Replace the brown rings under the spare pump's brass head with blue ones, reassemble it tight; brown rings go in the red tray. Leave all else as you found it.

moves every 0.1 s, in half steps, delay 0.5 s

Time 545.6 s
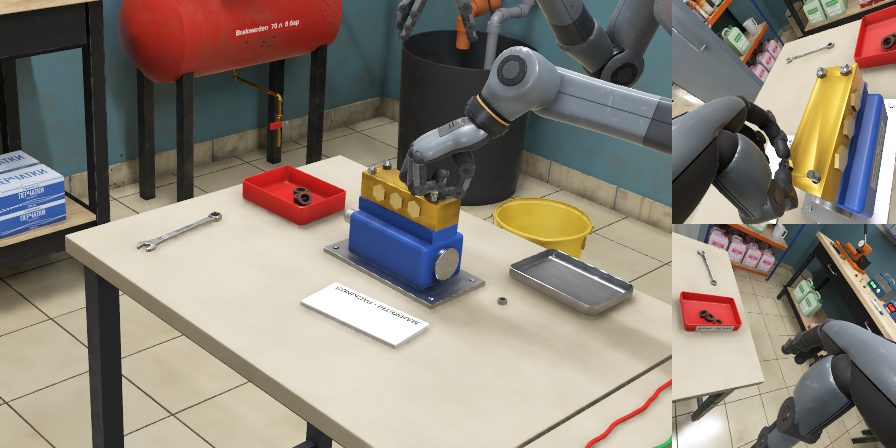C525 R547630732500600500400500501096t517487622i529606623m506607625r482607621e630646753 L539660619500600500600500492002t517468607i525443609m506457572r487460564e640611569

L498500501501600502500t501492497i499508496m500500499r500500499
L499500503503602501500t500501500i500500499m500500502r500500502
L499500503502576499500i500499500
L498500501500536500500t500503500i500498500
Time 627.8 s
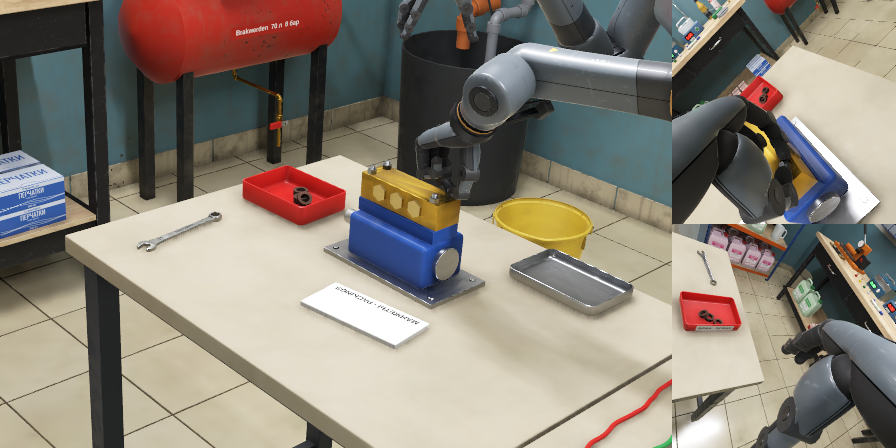C525 R547630732500600500400500501096t517487622i529606623m506607625r482607621e630646753 L545661625500600500546499411001t517467607i525444609m506456565r487459558e632597564

Lt500503501i501493500m500501504r500500503
Lt500501501i501495500m500500505r500500505
L500500500500498500500i500498500m500500505r500500505
L499500498500466500500m500500504r500500504
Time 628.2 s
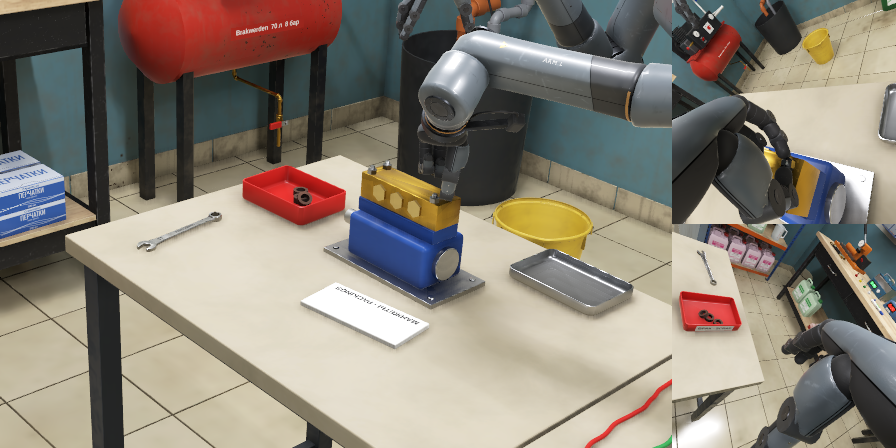C525 R546630732501600500400501501096t517487622i529606623m506607625r482607621e630646753 L544661625500600500499500400003t517468607i525442609m506456567r487460560e622601568

L499500498500426500500
L502500496497406499500
L503500498498402501500m500500501e565492484
L503500501501402502500e567528499
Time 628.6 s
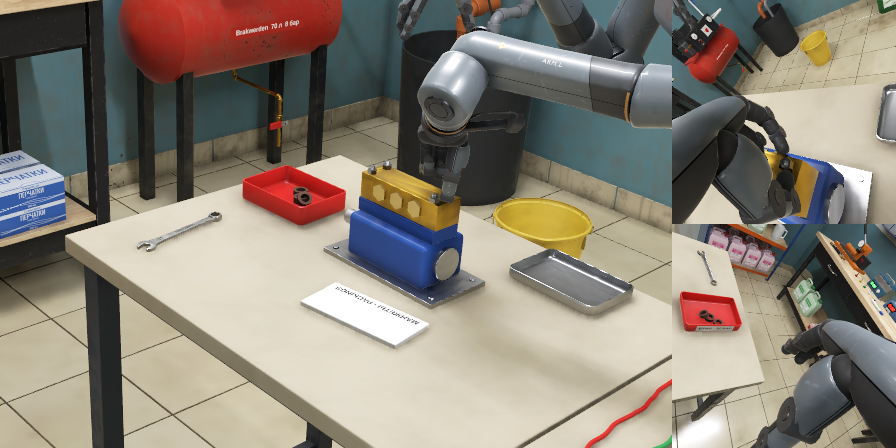C525 R546630732501600500400501501096t517487622i529606623m506607625r482607621e630646753 L544661625500600500498500400009t517472608i526436609m506456570r487460562e621601568

L501498502501404502500i500501500
L500498500501402502500t500496500i500505500e550578528
L502498499499400503500
L503498498498398501500i500505500
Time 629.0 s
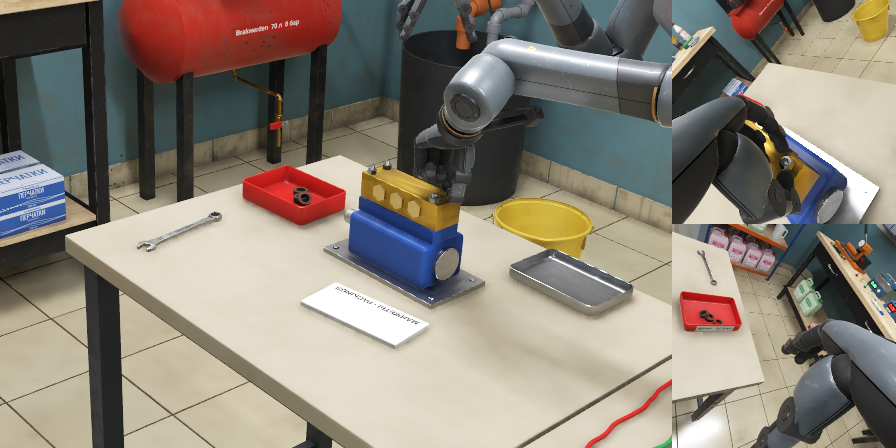C525 R546630732501600500400501501096t517487622i529606623m506607625r482607621e630646753 L544661624501600499542499409009t517471608i526436609m506456574r487460566e630597564

L502498499498396501500t500503500i500505500
L500500500498422501500i499505500
L501500502498462501500t500501499i500501499
L500502500497516499500t501496498i500502498m500500499r500500499
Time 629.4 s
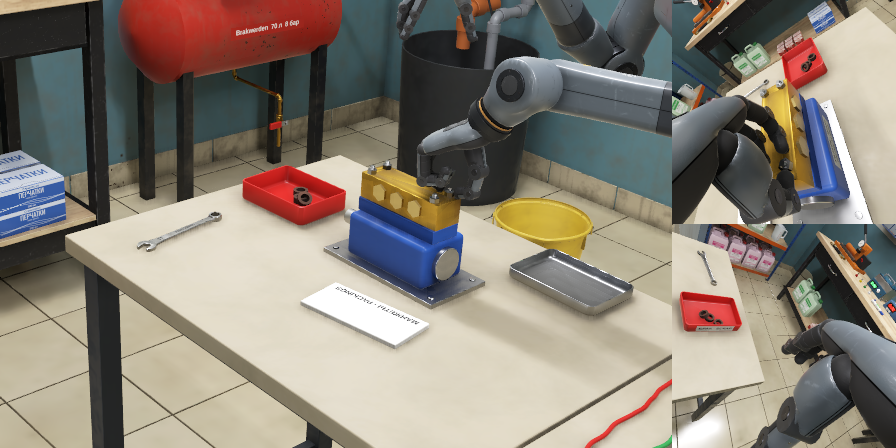C525 R546630732501600500400501501096t517487622i529606623m506607625r482607621e630646753 L544661625501600500591499459008t517471608i525437609m506456575r487460566e643607567

L500502500499568498500t501494498i500504497m500500498r500500498
L500500500500596500500t501494498m500500497
L498500501501602502500t500494499i500505498m500500497r500500498
L498502501503600501500i500507497m500500497r500499498
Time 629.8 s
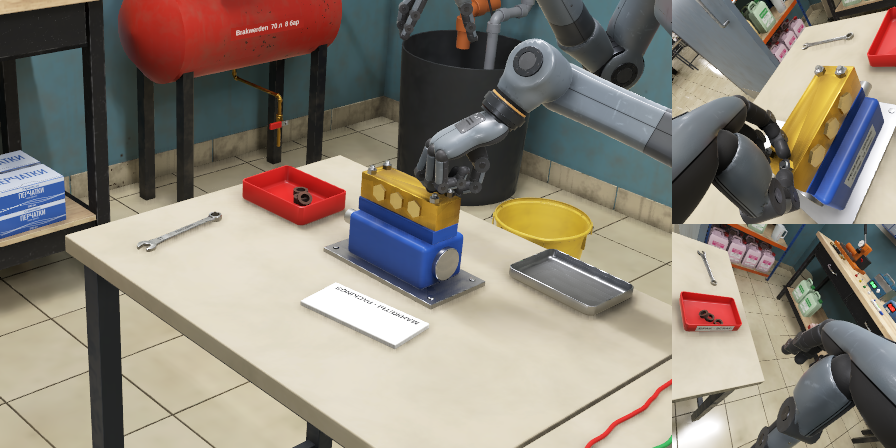C525 R546630732501600500400501501096t517487622i529606623m506607625r482607621e630646753 L545661624500600501596500527004t517470608i525443609m506456575r487460566e643625579

L498502501502596499500t500494498i499507496r500499498
L497502499500592500500t500493498i499508496m500500498r500499498
L496502498500594500500t501492497i499508495
L495502499502596499500t501495498i500505497e438506514
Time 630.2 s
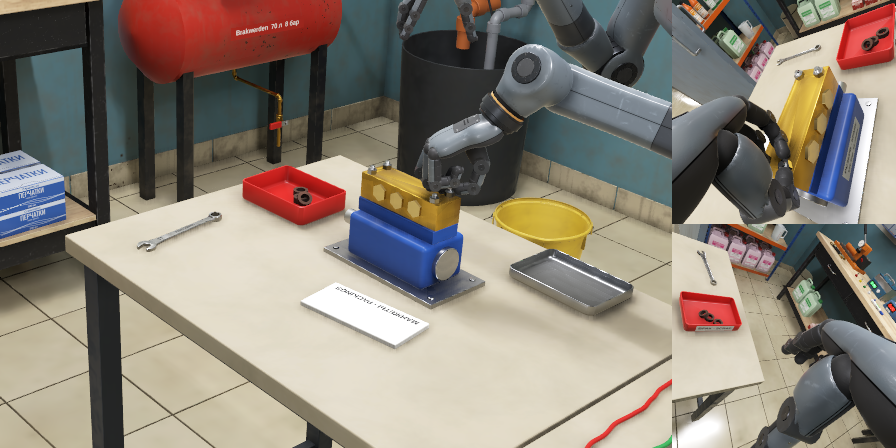C525 R547630732500600500400500501096t517487622i529606623m506607625r482607621e630646753 L545661625500600500599500489002t518468607i525443609m506456573r487460565e645617572

L495502499503600501500t500499500i500501500m500500501r500500501
L494500501503588501500t500501500i500499500
L494500501503550501500t499502500i500498500
L497500499502500499500t499503500
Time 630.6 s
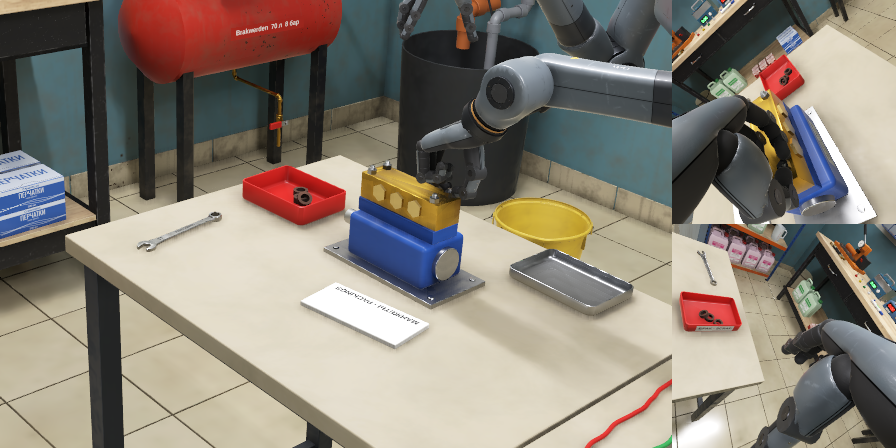C525 R547630732500600500400500501096t517487622i529606623m506607625r482607621e630646753 L545661625500600499568499427002t517468607i525443609m506456570r487459562e636598564

L502500499499448498500t499504500i500497500
L503500498497414499500t500503500i500496500
L502500496498404501500t500501500
L502498499501404502500i500497500m500500502r500501501e567508490
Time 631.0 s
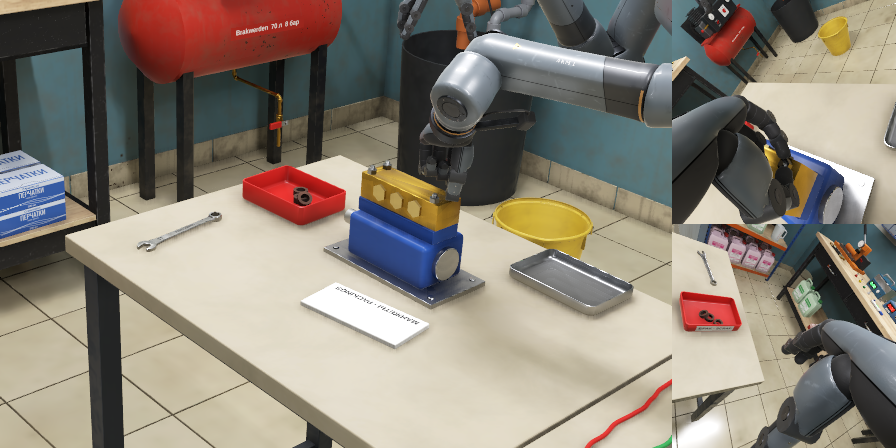C525 R547630732500600500400500501096t517487622i529606623m506607625r482607621e630646753 L544661625500600500506500400002t518468607i525443609m506456570r487459562e623601568

L501498502501404502500t500499501i500498500m500500503r500501503e567548506
L500498500501402502500t500498501i500504500m500500504r500501504
L501498497499400503500t500496501
L503500498498398501500t500496500i499505500
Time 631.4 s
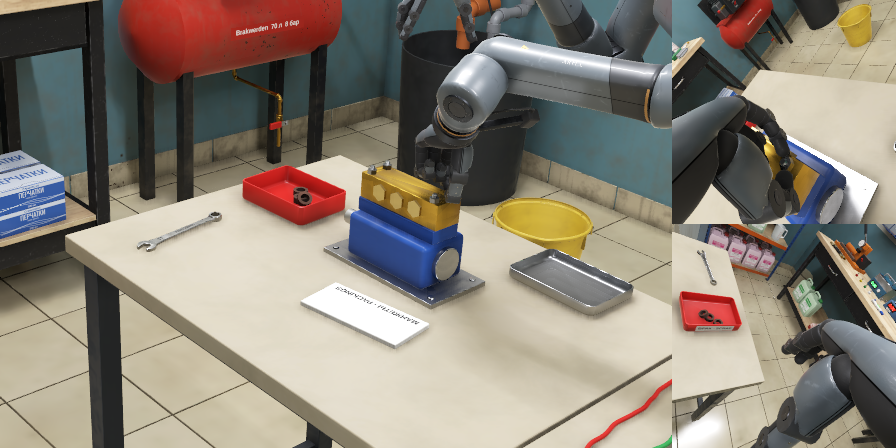C525 R546630732501600500400501501096t517487622i529606623m506607625r482607621e630646753 L544661625501600499534499406007t517472607i525439609m506456570r487459563e629598565

L502500499498398501500t500496500i499505500
L500498500498406501500t500502500i500501500
L501498502498442501500t501495497i499507496m500500499r500500498
L501500502498488501500t502489494i499510493m500500497r500500497
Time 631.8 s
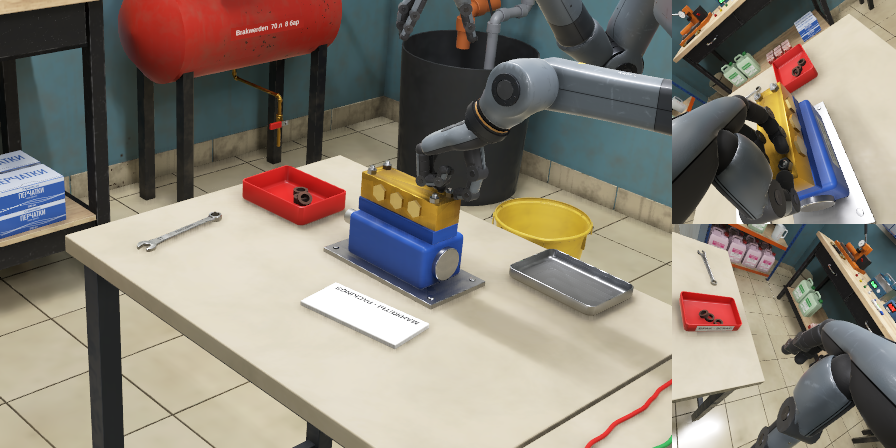C525 R546630732501600500400501501096t517487622i529606623m506607625r482607621e630646753 L544661624501600500587499451008t517471607i525437609m506456573r487460565e642605566

L499502498497544499500t501491496i499508495
L499502498499584498500t502490496i499510495m500500497r500500497
L497502499500598500500t502489496m500500497r500500497
L497504499500602500500i499511494m500500497r500500497
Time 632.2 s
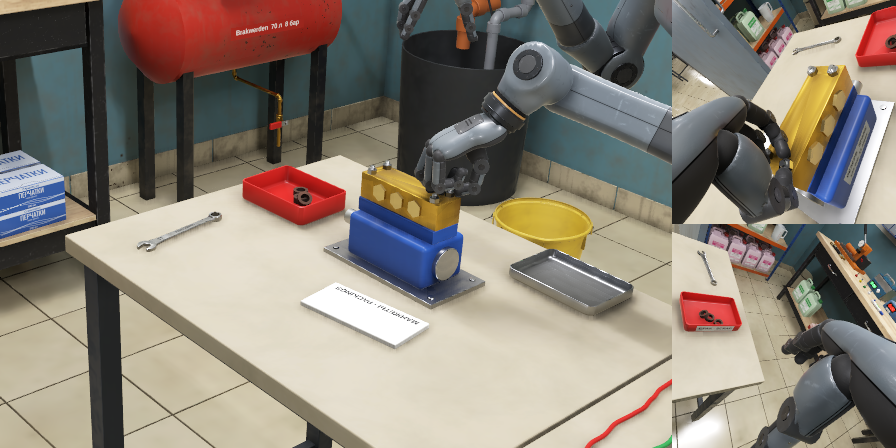C525 R547630732501600500400501501096t517487622i529606623m506607625r482607621e630646753 L545661624500600501599500514002t517468608i525442610m506456575r487460567e644624577

L497504499502598499500t503488495m500500497
L497504499502598499500i499512493m500500497r500499498
L496506498500596500500t503487494e445454491
L496504498500596500500t502489495i499510494
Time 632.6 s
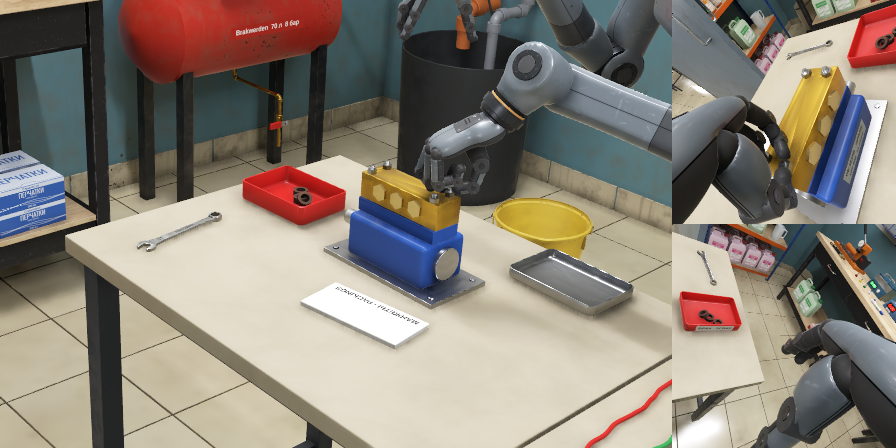C525 R547630732501600500400501501096t517487622i529606623m506607625r482607621e630646753 L545661625500600500600500508001t516467607i525444608m506456572r487460564e644619573

L497504499503598501500t501496498i500504498m500500501
L496504500503596501500t500501500i500499500r500501501
L496504500502566499500t500502500
L496502500502528499500t499503500i500498500
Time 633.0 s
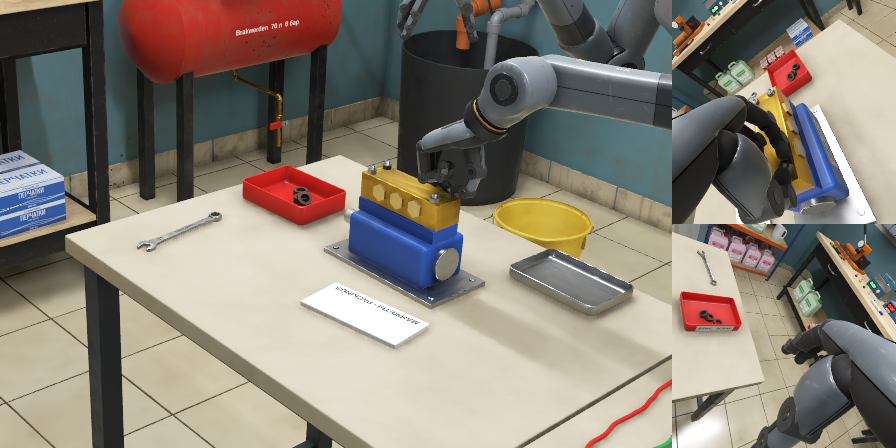C525 R547630732500600500400500501096t517487622i529606623m506607625r482607621e630646753 L545661625501600500573499431001t516467607i525444609m506456568r487460561e637599564

Lt499503500i500498500
L502500499t500504500i501494500m500500501r500500501
Lt501502500i501494500m500500504r500500503
Lm500500505r500500504
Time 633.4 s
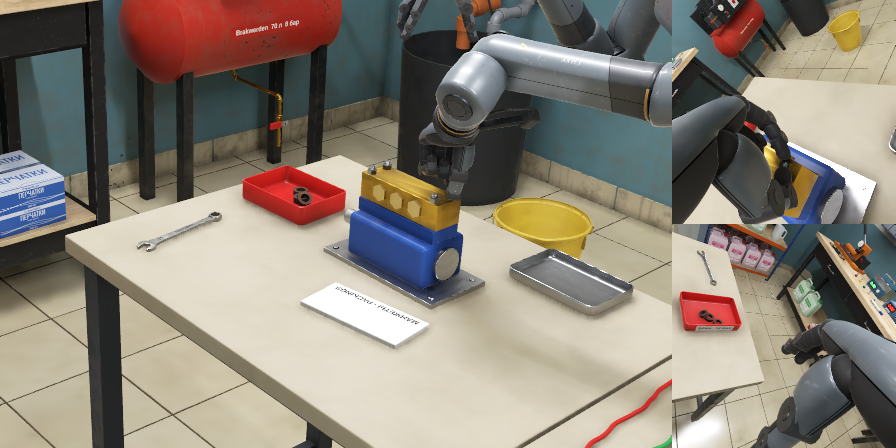C525 R547630732500600500400500501096t517487622i529606623m506607625r482607621e630646753 L545661625500600500511500401001t517467607i525443609m506456568r487459560e625600567

L500500500500496500500t501500501m500500505r500500504
L500500500497462499500r500500503
L501500497497422499500m500500502
L502500496500404500500r500500501
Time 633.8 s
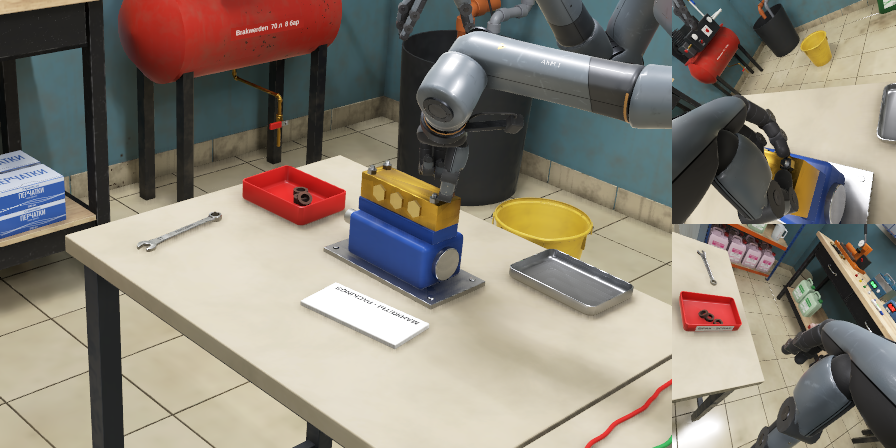C525 R546630732501600500400501501096t517487622i529606623m506607625r482607621e630646753 L544661625500600500498500400006t516471607i525440609m506456568r487460561e621601569

L503500498501404502500e567502487
L501498502501404502500e567536502
L501498502501402502500t500499500i500501500
L500498500499402503500t500495500i500505500e549580531
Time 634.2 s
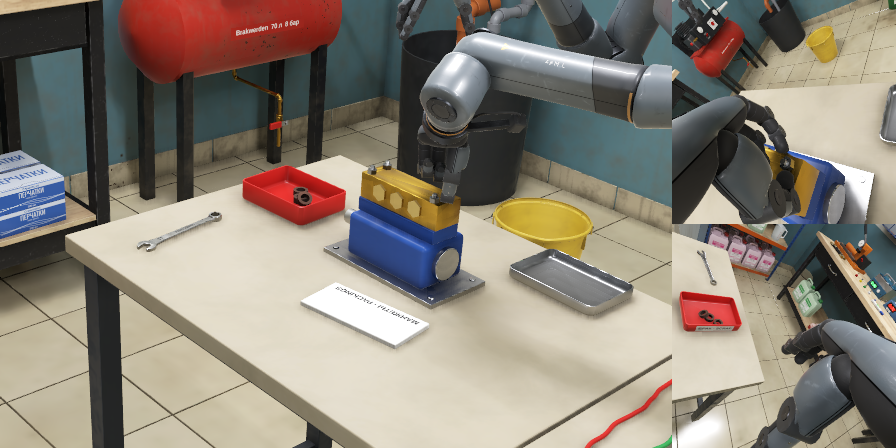C525 R546630732501600500400501501096t517487622i529606623m506607625r482607621e630646753 L544661625501600499510499400009t517472608i526436609m506456574r487460565e624600567

L502500499498400501500
L503500498498396501500i500505500
L502498499498398501500t500503500i500505500
L501498502498428501500i499505500
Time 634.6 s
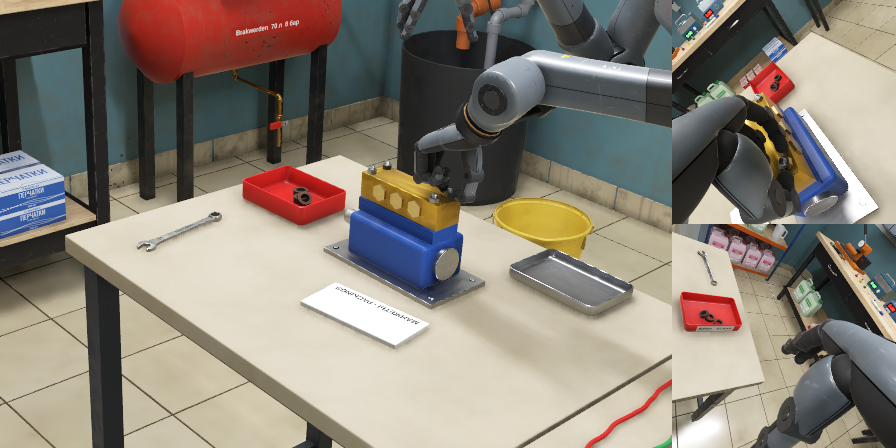C525 R547630732501600500400501501096t517487622i529606623m506607625r482607621e630646753 L545661624501600500572499431009t517472608i526436609m506456575r487460566e638601564

L499500503498468501500t500501499i500501499
L500502500498522501500t501496498i500502498m500500499r500500499
L500502500500572500500t501493498i500504498m500500497r500500498
L499500498500596500500i500504498r500500497
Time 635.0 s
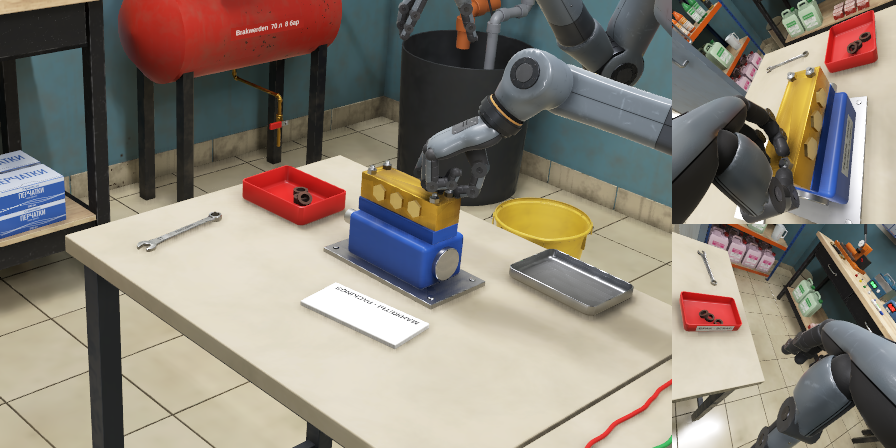C525 R547630732501600500400501501096t517487622i529606623m506607625r482607621e630646753 L545661624501600501600499498003t517468608i525440609m506456575r487460566e645619573

L497500499500600500500i500505498m500500497
L496502500500600500500t500494498i500507496m500500498r500499498
L497502502502598499500m500500498r500499498
L497502499502596499500t500494498
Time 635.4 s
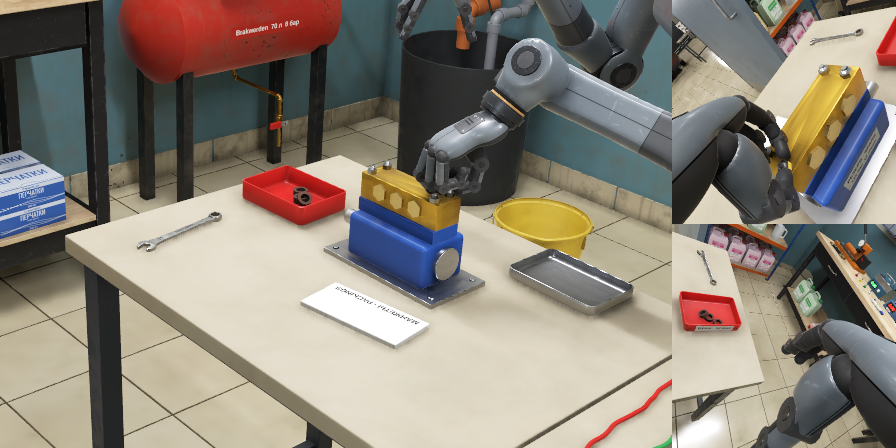C525 R546630732501600500400501501096t517487622i529606623m506607625r482607621e630646753 L545661625500600500597500522003t517470607i525443608m506456575r487460566e644625578

L497502499502596499500
L497502499503598501500t500497499i500504498e438512517
L497502502503600501500t500501500i500501500m500500501r500500501
L497500502503580501500i500499500
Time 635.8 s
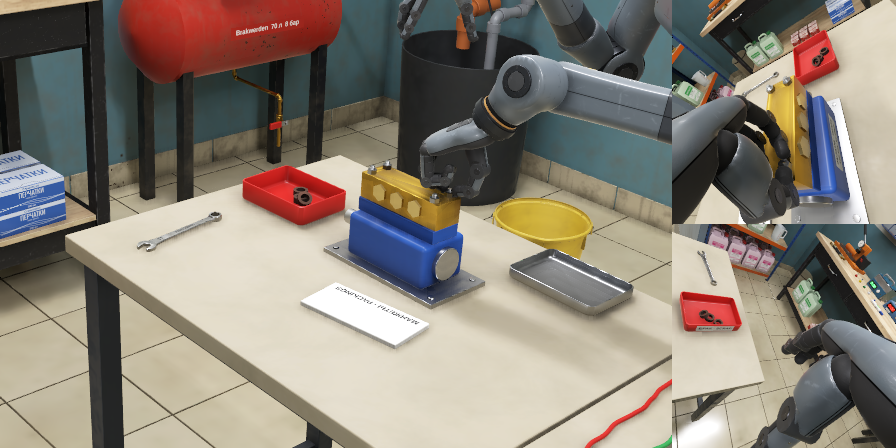C525 R547630732500600500400500501096t517487622i529606623m506607625r482607621e630646753 L545661625500600499588499452001t518467607i525443609m506456571r487460563e642606566

L497500499502542499500t500502500i500498500
L499502498502492499500t500503500i500497500
L502500499500440500500t500504500i500497500
L502500496497410499500t500502501i500497500
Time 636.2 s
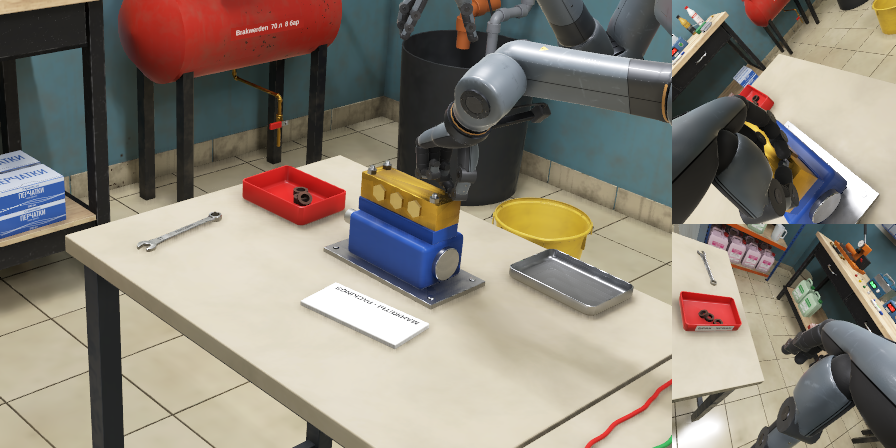C525 R547630732500600500400500501096t517487622i529606623m506607625r482607621e630646753 L545661625500600499535499406001t518467606i525443609m506456570r487459562e630599565

L503500498500402500500i500496500m500500501r500500501e565480480
L503498501501404502500m500500502r500501502e567516495
L500498500501404502500m500500502r500501502e563550511
L500498500499402503500t500496500i500505500m500500503r500501503
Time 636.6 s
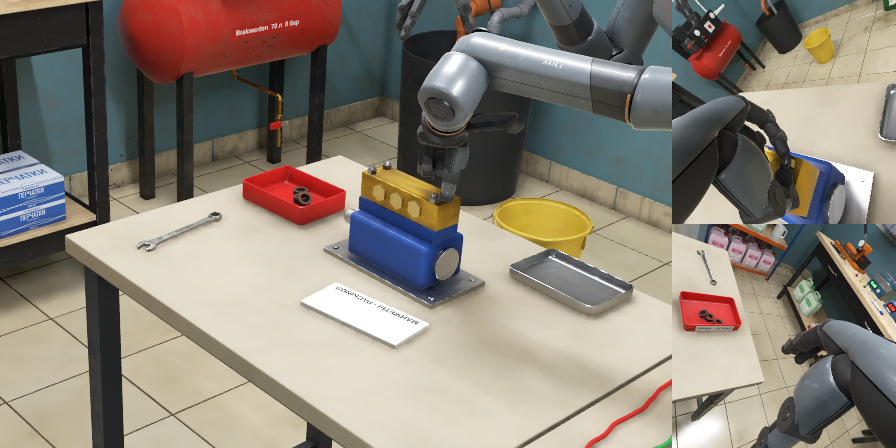C525 R546630732501600500400501501096t517487622i529606623m506607625r482607621e630646753 L544661625500600500505500400004t518469606i525441609m506456571r487459563e623602568

L502498499498400501500t500495500i500505500
L502498499498398501500i499505500m500500502
L502498499498396501500i500505500
L501498502499412503500t500503500i500505500
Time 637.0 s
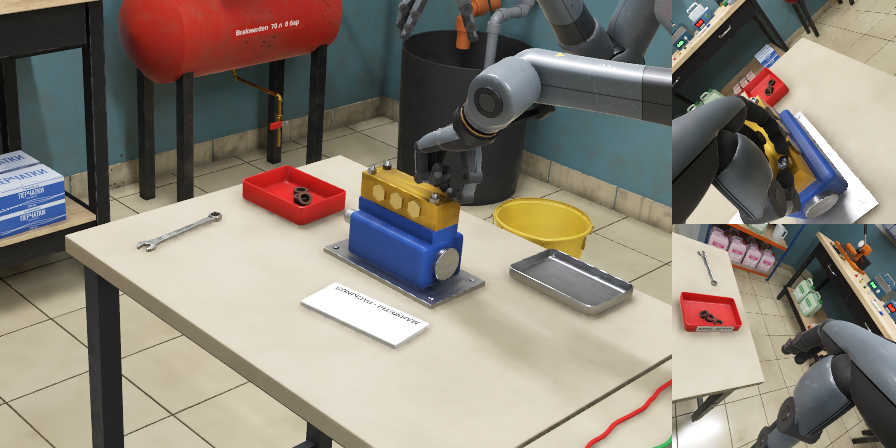C525 R547630732500600500400500501096t517487622i529606623m506607625r482607621e630646753 L545661624501600500567499426008t518471607i525437609m506456572r487459564e637600564

L501500502498450501500t501499499i500504498m500500499
L500502500497500499500t501498498m500500498r500499498
L499502498499554498500t501494498i500505497m500500497
L498502501500588500500m500500497r500500497
